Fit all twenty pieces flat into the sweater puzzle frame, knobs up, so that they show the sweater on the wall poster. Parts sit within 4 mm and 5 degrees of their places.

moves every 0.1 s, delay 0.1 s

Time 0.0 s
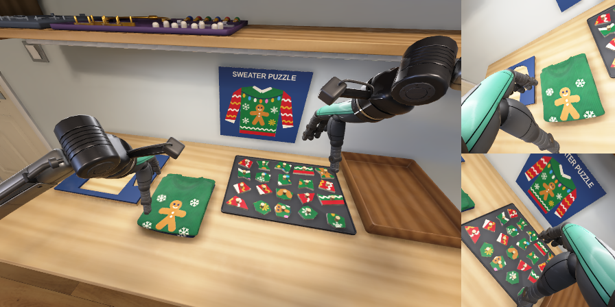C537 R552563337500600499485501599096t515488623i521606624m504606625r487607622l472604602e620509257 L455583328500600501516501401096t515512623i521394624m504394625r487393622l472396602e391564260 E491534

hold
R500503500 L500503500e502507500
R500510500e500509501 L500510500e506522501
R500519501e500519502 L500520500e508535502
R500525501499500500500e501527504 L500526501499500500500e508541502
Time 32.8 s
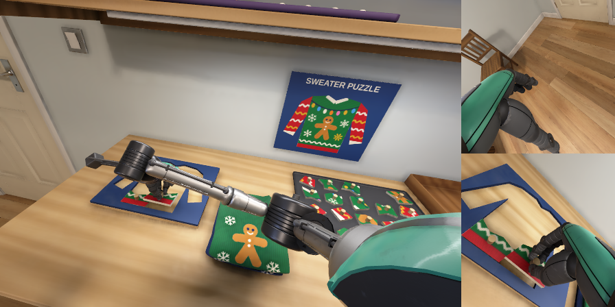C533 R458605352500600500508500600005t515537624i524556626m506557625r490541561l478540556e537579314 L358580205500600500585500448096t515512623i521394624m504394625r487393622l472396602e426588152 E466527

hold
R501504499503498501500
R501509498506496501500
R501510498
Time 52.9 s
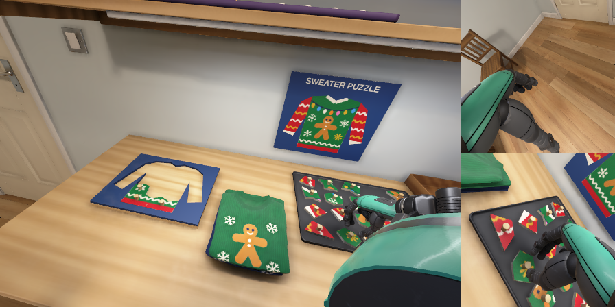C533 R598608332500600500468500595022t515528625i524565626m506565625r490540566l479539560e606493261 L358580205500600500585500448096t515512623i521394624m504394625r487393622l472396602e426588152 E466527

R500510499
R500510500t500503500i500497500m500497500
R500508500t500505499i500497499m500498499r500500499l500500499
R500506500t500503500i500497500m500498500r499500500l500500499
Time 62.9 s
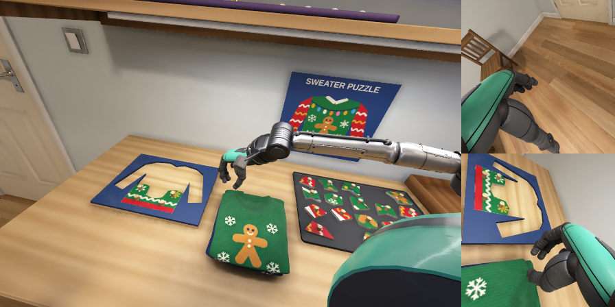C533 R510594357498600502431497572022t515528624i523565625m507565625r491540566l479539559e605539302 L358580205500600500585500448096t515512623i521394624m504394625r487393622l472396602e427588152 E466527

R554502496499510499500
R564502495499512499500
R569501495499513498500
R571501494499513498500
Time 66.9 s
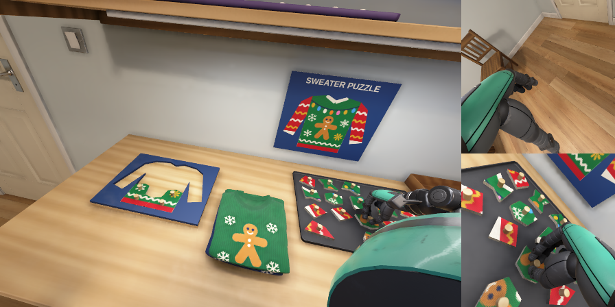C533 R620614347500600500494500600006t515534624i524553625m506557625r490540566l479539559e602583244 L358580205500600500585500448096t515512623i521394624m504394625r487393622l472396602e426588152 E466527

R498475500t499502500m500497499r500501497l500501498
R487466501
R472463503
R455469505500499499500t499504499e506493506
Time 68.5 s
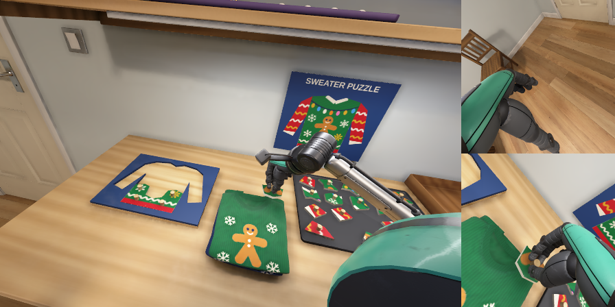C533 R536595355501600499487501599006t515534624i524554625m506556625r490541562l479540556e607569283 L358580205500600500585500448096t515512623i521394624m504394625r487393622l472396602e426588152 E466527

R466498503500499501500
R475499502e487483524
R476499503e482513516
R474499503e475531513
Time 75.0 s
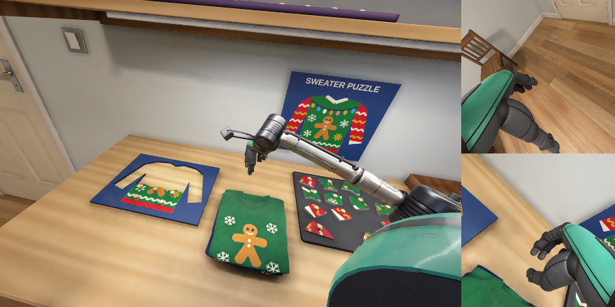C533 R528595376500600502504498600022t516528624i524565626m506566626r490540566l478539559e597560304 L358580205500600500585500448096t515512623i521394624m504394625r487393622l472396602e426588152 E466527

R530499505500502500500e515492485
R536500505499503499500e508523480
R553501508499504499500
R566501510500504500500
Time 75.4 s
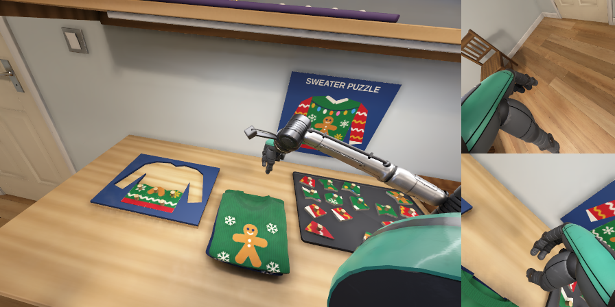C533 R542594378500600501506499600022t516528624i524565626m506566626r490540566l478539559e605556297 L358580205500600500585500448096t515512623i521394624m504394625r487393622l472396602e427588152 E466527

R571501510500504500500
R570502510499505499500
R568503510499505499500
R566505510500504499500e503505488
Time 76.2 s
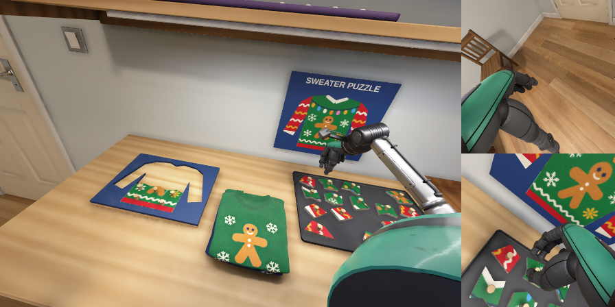C533 R597598387499600500518500598022t516528624i524565626m506566626r490540566l478539559e608570281 L358580205500600500585500448096t515512623i521394624m504394625r487393622l472396602e426588152 E466527

R516521503
R505516501
R501508500
hold
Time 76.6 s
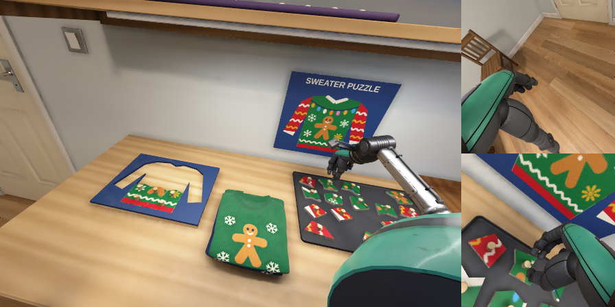C533 R606606388500600500519500598022t516528624i524565626m506566626r490540566l478539559e607571280 L358580205500600500585500448096t515512623i521394624m504394625r487393622l472396602e426588152 E466527

hold
hold
hold
R499506501
R499513502
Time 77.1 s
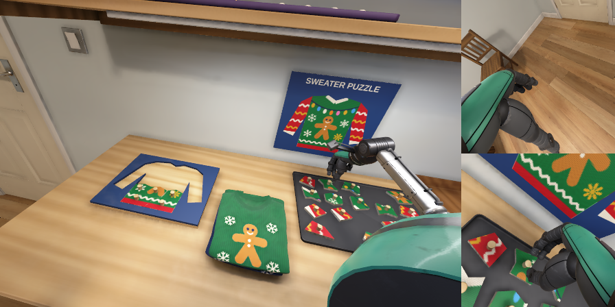C533 R606607388500600500519500598022t516528624i524565626m506566626r490540566l478539559e607571280 L358580205500600500585500448096t515512623i521394624m504394625r487393622l472396602e426588152 E466527

R499515502
R500512501t499502500i500497500m500497500
R500509500t500503499i500497499m500498499
R500505500t500504499m500498499r500501498l501500498
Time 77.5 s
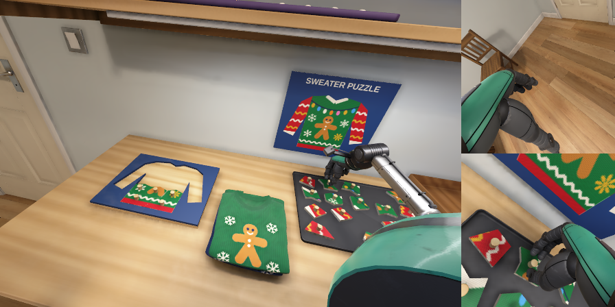C533 R606613389500600500520500598020t515529624i524563626m506564626r490540566l478539559e606572280 L358580205500600500585500448096t515512623i521394624m504394625r487393622l472396602e426588152 E466527

R500502500t500504500i500495500m500495500r500500501l501500500
Rr500500501
hold
Rt500503500i500494500m500495500
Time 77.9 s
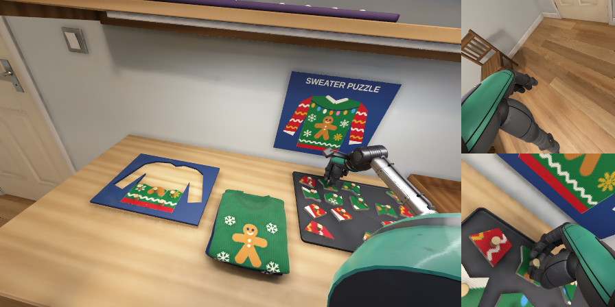C533 R606614389500600500520500598011t515533624i524558626m506560625r490540566l479539559e606573280 L358580205500600500585500448096t515512623i521394624m504394625r487393622l472396602e426588152 E466527

Rt500504500i500494500m500495500
Rt500504500i500494500m500495500
Rt500502499i499498499m500499499
R500498500t500504499r500500498l500500499
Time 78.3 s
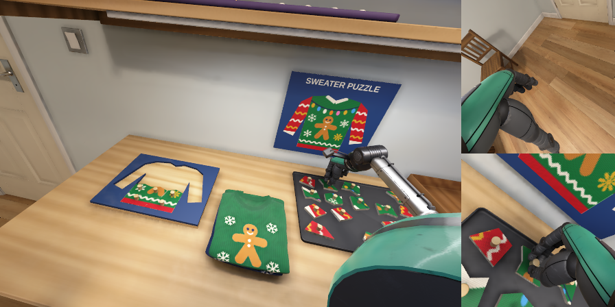C533 R606614389500600500520500598006t515534625i524554626m506556626r490540566l479539559e606573280 L358580205500600500585500448096t515512623i521394624m504394625r487393622l472396602e426588152 E466527

R500488499r500500497l500500498
R498476499m500499499
R488467499500497500500t500502499m500498499r500500497l500501498
R474464499500494500500e504489505
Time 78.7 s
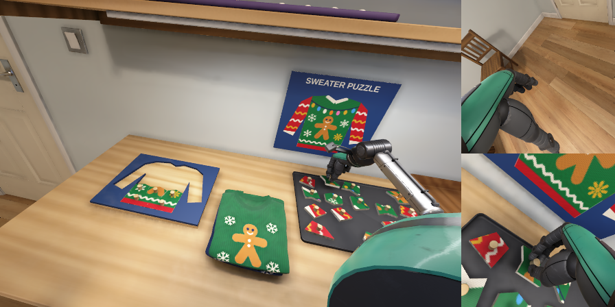C533 R605607388500600500519500598006t515535624i523555626m506557625r490540564l479539557e606572280 L358580205500600500585500448096t515512623i521394624m504394625r487393622l472396602e426588152 E466527

R457469498500490500500e503489507
R444477497500486500500e501491509
R436486496500484500500
R434492496499484500500
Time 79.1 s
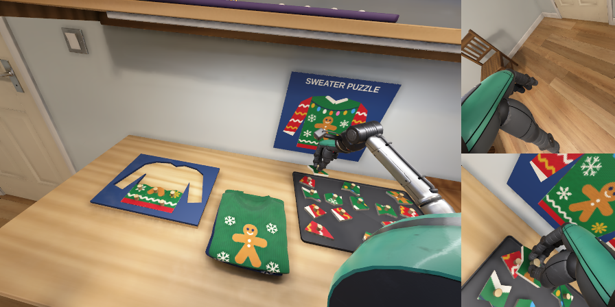C533 R585596387501600500503500600006t515535624i523554625m506556625r490540562l479540556e607568283 L358580205500600500585500448096t515512623i521394624m504394625r487393622l472396602e426588152 E466527

R434496496499484501500
R433498496500484501500
R433499496500484501500e497477522
R435499497500484501500e497468525
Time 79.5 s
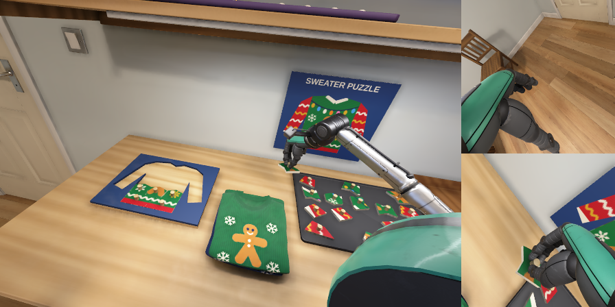C533 R557595385501600500479501598006t515535624i523554625m506556625r490540562l479540556e606563290 L358580205500600500585500448096t515512623i521394624m504394625r487393622l472396602e426588152 E466527

R450499497500488501500e496469522
R465499498500492501500
R472499499501493501500
R475500499501494501500e494489511
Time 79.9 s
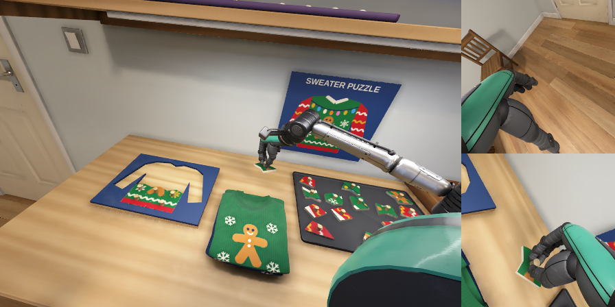C533 R538595384501600499464501593006t515535624i523554625m506556625r490540562l479540556e605550299 L358580205500600500585500448096t515512623i521394624m504394625r487393622l472396602e426588152 E466527

R475500499500494501500e488516510
R461500499500491501500e474547513
R444499497500486501500e460552518
R433500496500484501500
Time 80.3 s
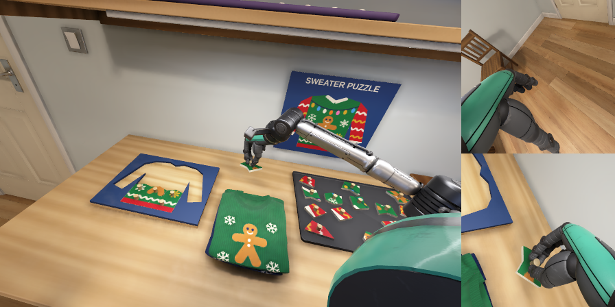C533 R523595383500600499453501588006t515535624i523554625m506556625r490540562l479540556e599555304 L358579205499600500585501448096t515512623i521394624m504394625r487393622l472396602e426588152 E466527

R432498496501484500500
R433499495501484500500
R434499495500484500500
R434499495500484501500
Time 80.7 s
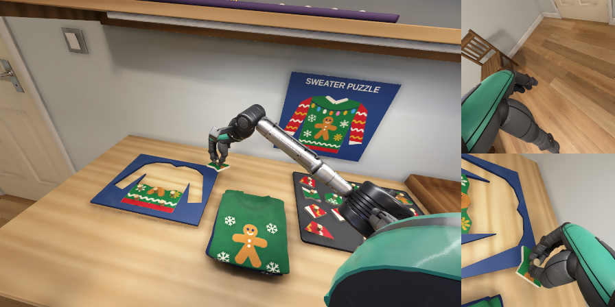C533 R495595382501600499433501574006t515535624i523554625m506556625r490540562l479540556e577569314 L358580205500600500585500448096t515512623i521394624m504394625r487393622l472396602e427588152 E466527

R434499495501484501500
R435501495501484501500
R435503495500484501500
R437507495500485501500
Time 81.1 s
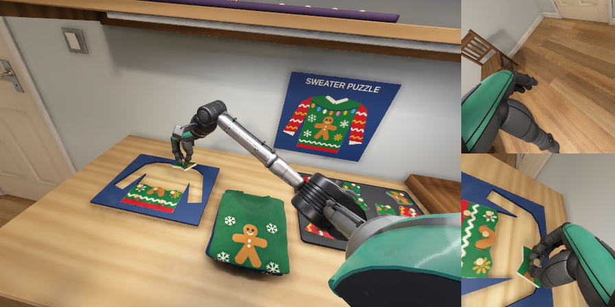C533 R466595380501600499417501556006t515535624i523554625m506556625r490540562l479540556e554571320 L358580205500600500585500448096t515512623i521394624m504394625r487393622l472396602e426588152 E466527

R441510496501486501500
R452515497501489501500
R464520498500492501500
R479522499500495501500
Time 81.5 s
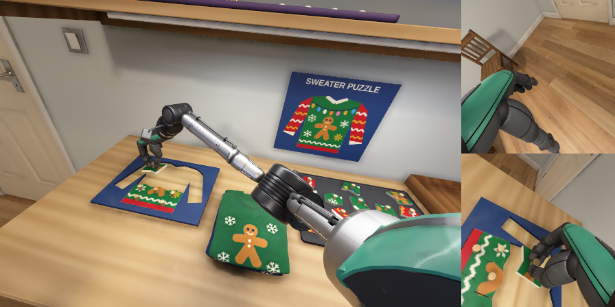C533 R443600378501600499408501539006t515535624i523554625m506556625r490540562l479540556e532566321 L358580205500600500585500448096t515512623i521394624m504394625r487393622l472396602e427588152 E466527

R491520500
R499513501
hold
hold
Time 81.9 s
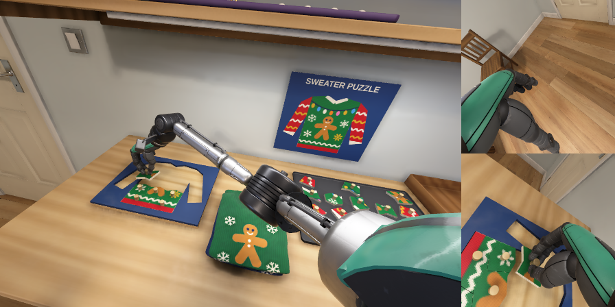C533 R439606378500600499407501536006t515535624i523554625m506556625r490540562l479540556e525566319 L358580205500600500585500448096t515512623i521394624m504394625r487393622l472396602e426588152 E466527

R501501500500500500500
hold
hold
R500503500501498502500
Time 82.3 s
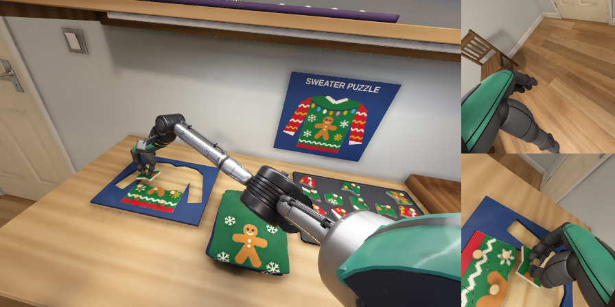C533 R439607378500600499407501536006t515535624i523554625m506556625r490540562l479540556e526566319 L358580205500600500585500448096t515512623i521394624m504394625r487393622l472396602e426588152 E466527

R499508500502495505500
R499510499502495504500
R500508500
R500506500
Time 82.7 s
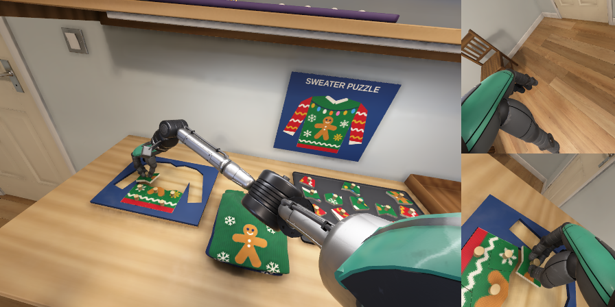C533 R438610378496600501405496530006t515535624i523554625m506556625r490540562l479540556e527569318 L358580205500600500585500448096t515512623i521394624m504394625r487393622l472396602e426588152 E466527

R500504500
R500504499
R500504500
R500504500
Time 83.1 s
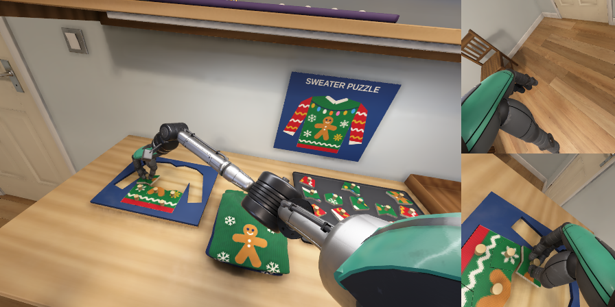C533 R438612378496600501405496530006t515535624i523554625m506556625r490540562l479540556e527569318 L358580205500600500585500448096t515512623i521394624m504394625r487393622l472396602e426588152 E466527

R500504499
R499503498
R498502498
hold
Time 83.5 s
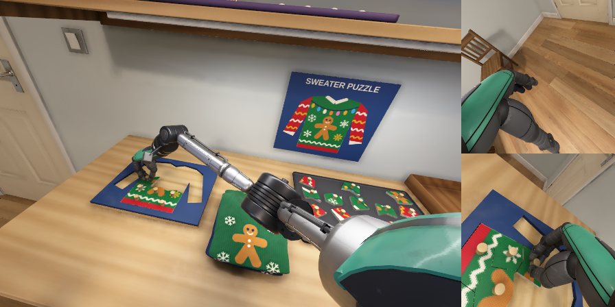C533 R438614378496600501405495530006t515535624i523554625m506556625r490540562l479540556e526570317 L358580205500600500585500448096t515512623i521394624m504394625r487393622l472396602e426588152 E466527

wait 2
Rm500499500r500501499
Rt500501500i500499500m500499500r500501500
Rt500499500i500501500m500501500r500499500
Rt500498500i500502500m500502500r500499500
Rt500497500i500503500m500503500
Rt500497500i500503500m500503500
Rt500493500i500507500m500506500r500500501
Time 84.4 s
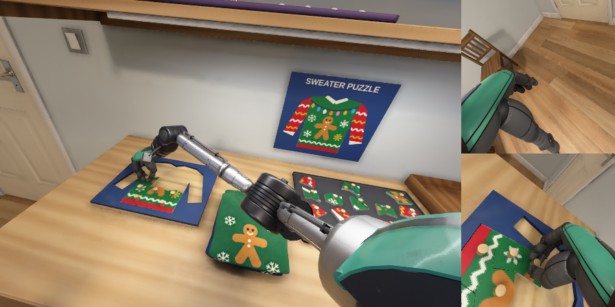C533 R438614378496600501405496530009t515534624i523556625m506558625r490540562l479540556e526570317 L358580205500600500585500448096t515512623i521394624m504394625r487393622l472396602e426588152 E466527

R500500500t500492500i500508500m500506500r500500502l500500502
Rt500492501l500499502
Rt500493501r500500502l500499502
R500498500r500500502
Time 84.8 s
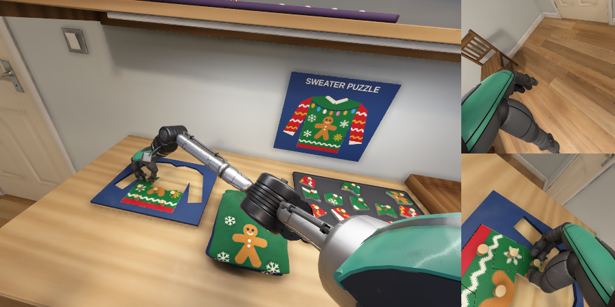C533 R438614378496600501405496530022t515527624i523564625m506565625r490540563l478540558e526570317 L358580205500600500585500448096t515512623i521394624m504394625r487393622l472396602e426588152 E466527

R501489500l501500501
R504476500t501499500
R516466499500502500500t500504500r500501501
R532464498500504500500t500505500
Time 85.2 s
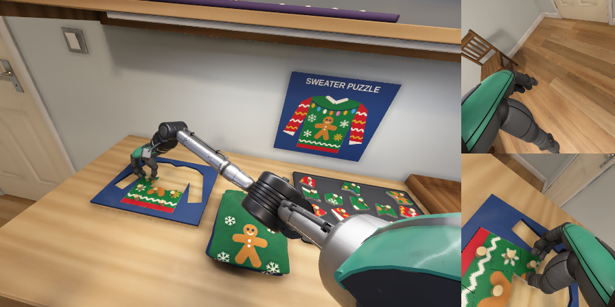C533 R438609377496600501405496530028t515523625i523565625m506565625r490540565l479539559e527569318 L358580205500600500585500448096t515512623i521394624m504394625r487393622l472396602e427588152 E466527

R550471497499506500500t500505500
R562480496499507500500e560507503
R569488495499508499500e565506498
R570494495499508499500
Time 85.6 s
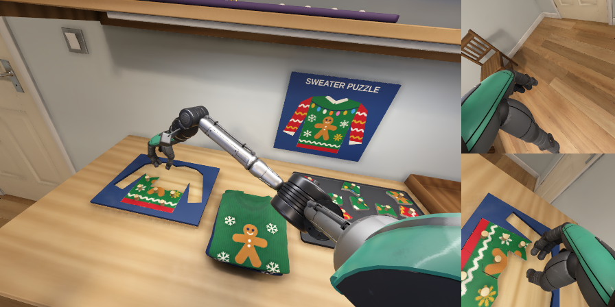C533 R457596376496600502408495538022t515528625i523565625m506565625r490540566l479539559e547572320 L358580205500600500585500448096t515512623i521394624m504394625r487393622l472396602e426588152 E466527

R570497495498508499500
R571499495498508499500
R571501495498509499500
R569501495499508500500
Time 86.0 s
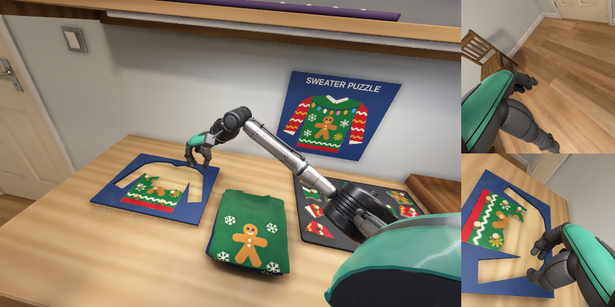C533 R487594373497600502413496549022t515528624i523565625m506565625r490540566l479539559e574571314 L358580205500600500585500448096t515512623i521394624m504394625r487393622l472396602e426588152 E466527

R557500495499506500500
R544500496499505499500
R538501498499505499500e532465485
R536500498499504499500e527473483
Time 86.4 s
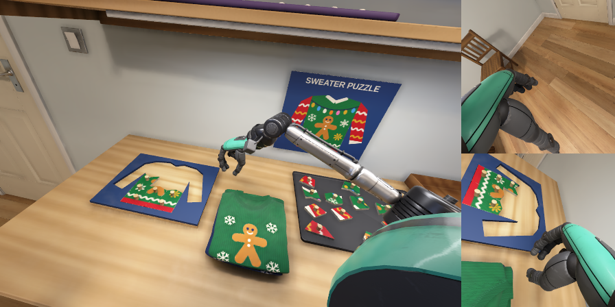C533 R511594371497600502418496557022t515528624i523565625m506565625r490540566l479539559e596562305 L358579205500600500585501448096t515512623i521394624m504394625r487393622l472396602e426588152 E466527

R538499497499504499500e517502478
R541501496499505500500e511525472
R545501496499506500500
R553501496499506499500
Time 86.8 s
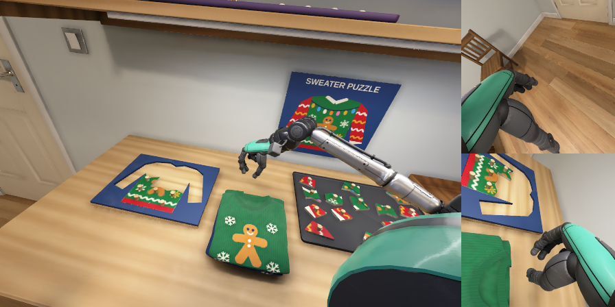C533 R526595370497600501422497562022t515529624i523565625m506565625r490540566l479539559e604561295 L358580205500600500585500448096t515512623i521394624m504394625r487393622l472396602e426588152 E466527

R564501495499507498500
R570501494499508498500
R572501494499509499500
R571502494499509499500
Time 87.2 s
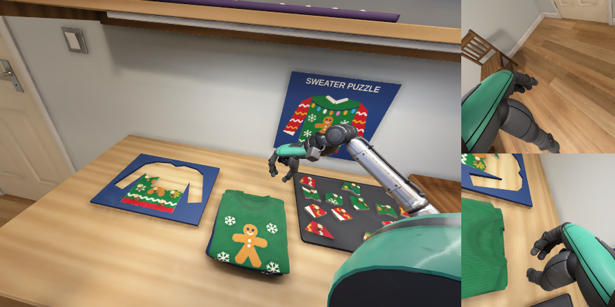C533 R552594368498600501429497570022t515529624i523565625m506565625r490540566l479539559e607572280 L358580205500600500585500448096t515512623i521394624m504394625r487393622l472396602e426588152 E466527

R571502494499508499500
R571502493498508498500
R571502493498508499500
R570502494499509499500
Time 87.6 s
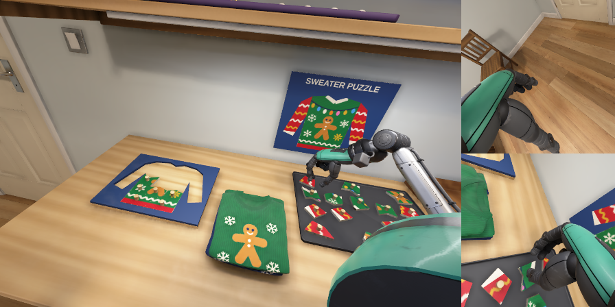C533 R581594365498600501438498578022t515529624i523565625m506565625r490540566l479539559e607576270 L358580205500600500585500448096t515512623i521394624m504394625r487393622l472396602e426588152 E466527

R570502494499509499500
R570503493499508499500
R570505493499508499500e507489500
R568508494499508499500
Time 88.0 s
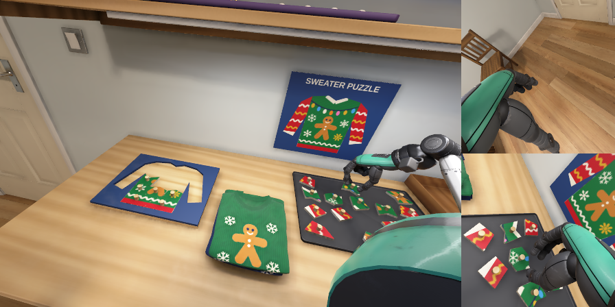C533 R611594363499600500448499585022t515529624i523565625m506565625r490540566l479539559e608575268 L358580205500600500585500448096t515512623i521394624m504394625r487393622l472396602e426588152 E466527

R565512494500508499500
R554518495500507499500
R541523495499505499500
R525523497499503499500
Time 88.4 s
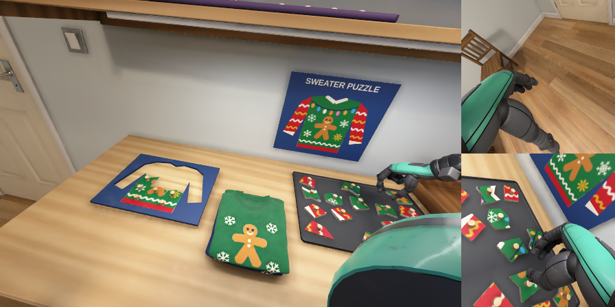C533 R638599360499600500457499590022t515529624i523565625m506565625r490540566l479539559e610570270 L358580205500600500585500448096t515512623i521394624m504394625r487393622l472396602e426588152 E466527

R512522498
R504514499
hold
hold
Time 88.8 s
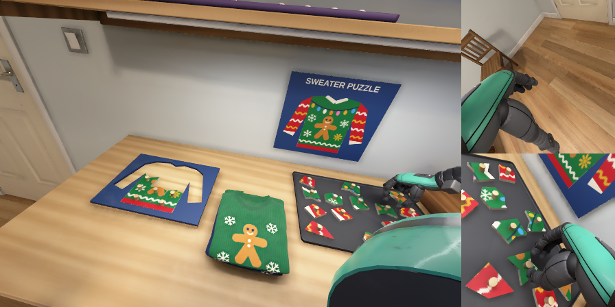C533 R645607359500600500460500592022t515529624i523565625m506565625r490540566l479539559e610570272 L358580205500600500585500448096t515512623i521394624m504394625r487393622l472396602e426588152 E466527

hold
R500507501
R500513502
R500514501
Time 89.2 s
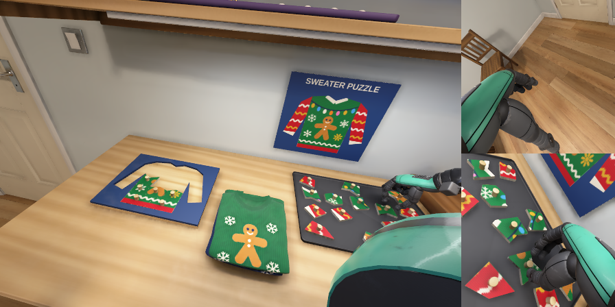C533 R645609360500600500460500592022t515529624i523565625m506565625r490540566l479539559e610571272 L358580205500600500585500448096t515512623i521394624m504394625r487393622l472396602e426588152 E466527

R500512500t500503500i500497500m500497500
R500509500t500503499i500498499m500498499r500500499
R500505500t500504499r500500498l500500498
R500502500t500504500i500496500m500496500r499500500l500500501
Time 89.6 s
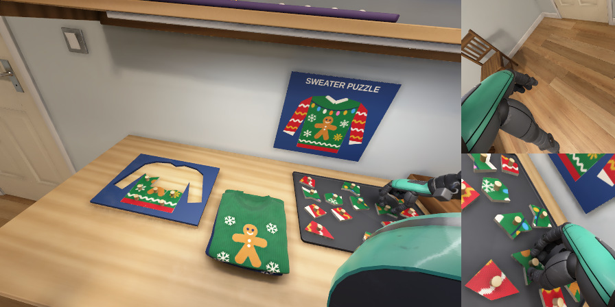C533 R645613360500600500460500592017t515531624i523563625m506563625r490540566l479539559e609572272 L358580205500600500585500448096t515512623i521394624m504394625r487393622l472396602e426588152 E466527

R500501500i500497501l500500501
Rr500500501
Rt500504500i500495500m500495500
Rt500504500i500494500m500495500
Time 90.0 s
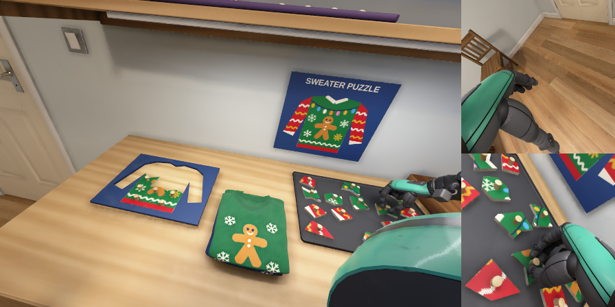C533 R645614360500600500460500592011t515534624i523560626m506560625r490540566l479539560e609572272 L358580205500600500585500448096t515512623i521394624m504394625r487393622l472396602e426588152 E466527

Rt500504500i500494500m500495500
Rt500501499i500499499m500499499
R500498500t500504498i500499499m500499499r500500499l500500499
R500487500r500500497l500500497
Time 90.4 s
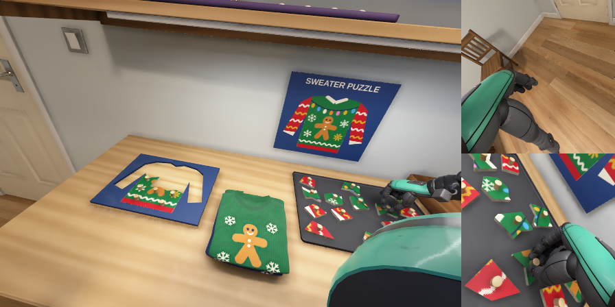C533 R645614360500600500460500592006t515535625i524556626m506556625r490540566l479539560e609572272 L358580205500600500585500448096t515512623i521394624m504394625r487393622l472396602e426588152 E466527

R497474500t500505499i500498500
R484465501r500500497
R469463502
R451470503e499507485
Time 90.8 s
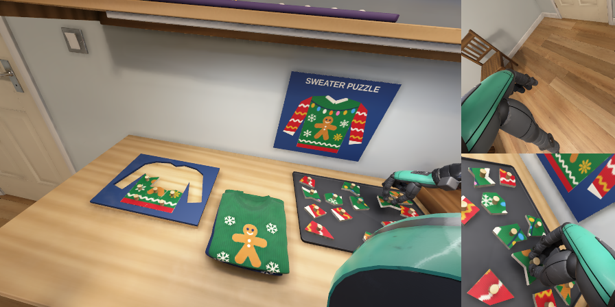C533 R640603360500600500460500592005t515537624i524556626m506557625r490540563l479539557e610571271 L358580205500600500585501448096t515512623i521394624m504394625r487393622l472396602e426588152 E466527

R438480504500500500500e497510484
R432489504
R431493505
R430497505
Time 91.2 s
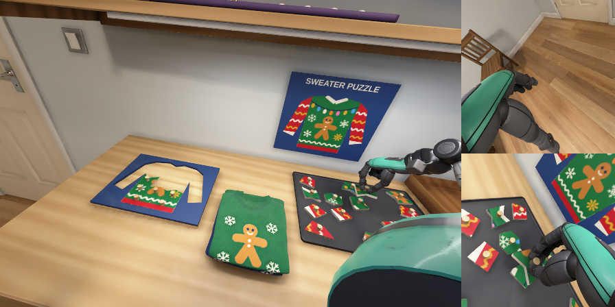C533 R614595362501600500460501592005t515537624i524556626m506557625r490540562l479539557e609575265 L358580205500600500585500448096t515512623i521394624m504394625r487393622l472396602e426588152 E466527

R429498505
R429499505t501503499i499497499m500498499l500501499
R430500505
R430499505e500496515
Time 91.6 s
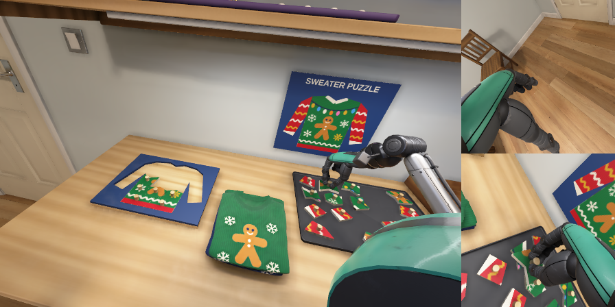C533 R584595364501600499460501592005t516537624i524556626m506557625r490540562l478540556e607578266 L358580205500600500585500448096t515512623i521394624m504394625r487393622l472396602e426588152 E466527

R430499505e501492521
R430499505e500489528
R430499505
R429499505
